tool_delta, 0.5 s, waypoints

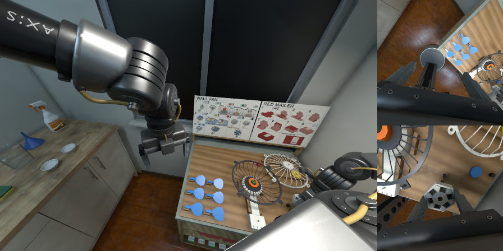R 529 642 231, 0 100 0, 91 0 40, 61. L -67 336 245, 0 100 0, 93 0 37, 110. Base. Head -22 39. Camera 1638, 0 63 78, 100 0 0

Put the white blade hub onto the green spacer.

R673400463500500448490 L500500500500500500500 B500500500
